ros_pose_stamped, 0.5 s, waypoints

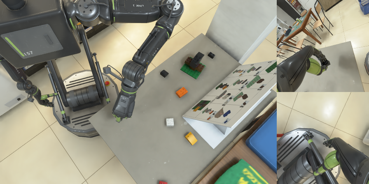R 8 -187 380, 2 78 -63, 27 -61 -74, 96, tips 15 -12 123, 21 106 124, 4 106 125, -13 107 122, -28 104 102. L 384 238 825, 1 -1 -100, -76 64 -1, 10, tips 15 -33 124, 23 -57 126, 7 -59 125, -10 -42 56, -22 -42 51. Base. Camera 650 245 1624, -39 10 -92, 29 96 -2
right_pose: {position: {x: 0.0084, y: -0.1865, z: 0.3800}, orientation: {x: -0.895, y: -0.121, z: -0.067, w: 0.425}}
right_gripper: {position: 0.0960}
right_thumb: {thumb_x: 0.0149, thumb_y: -0.0121, thumb_z: 0.1231}
right_index: {index_x: 0.0211, index_y: 0.1057, index_z: 0.1242}
right_middle: {middle_x: 0.0039, middle_y: 0.1063, middle_z: 0.1253}
right_ring: {ring_x: -0.0125, ring_y: 0.1067, ring_z: 0.1216}
right_little: {little_x: -0.0281, little_y: 0.1044, little_z: 0.1022}
left_pose: {position: {x: 0.3836, y: 0.2379, z: 0.8251}, orientation: {x: -0.421, y: 0.907, z: -0.004, w: 0.003}}
left_gripper: {position: 0.0103}
left_thumb: {thumb_x: 0.0149, thumb_y: -0.0328, thumb_z: 0.1241}
left_index: {index_x: 0.0235, index_y: -0.0575, index_z: 0.1257}
left_middle: {middle_x: 0.0071, middle_y: -0.0587, middle_z: 0.1252}
left_ring: {ring_x: -0.0104, ring_y: -0.0423, ring_z: 0.0559}
left_little: {little_x: -0.0221, little_y: -0.0422, little_z: 0.0507}
base: {forward: 0.0000, left: 0.0000, turn_left: 0.000}

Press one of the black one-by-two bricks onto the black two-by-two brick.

right_pose: {position: {x: 0.0085, y: -0.1865, z: 0.3801}, orientation: {x: -0.895, y: -0.121, z: -0.067, w: 0.425}}
right_thumb: {thumb_x: 0.0149, thumb_y: -0.0120, thumb_z: 0.1231}
right_index: {index_x: 0.0211, index_y: 0.1056, index_z: 0.1243}
right_ring: {ring_x: -0.0126, ring_y: 0.1067, ring_z: 0.1216}
left_pose: {position: {x: 0.3468, y: 0.3341, z: 0.8868}, orientation: {x: -0.395, y: 0.919, z: -0.003, w: 0.002}}
left_gripper: {position: 0.0000}
left_thumb: {thumb_x: 0.0176, thumb_y: -0.0530, thumb_z: 0.1167}
left_index: {index_x: 0.0214, index_y: -0.0470, index_z: 0.1215}
left_middle: {middle_x: 0.0061, middle_y: -0.0493, middle_z: 0.1211}
left_ring: {ring_x: -0.0106, ring_y: -0.0425, ring_z: 0.0558}
left_little: {little_x: -0.0217, little_y: -0.0422, little_z: 0.0506}
base: {forward: -0.0001, left: -0.0001, turn_left: 0.000}
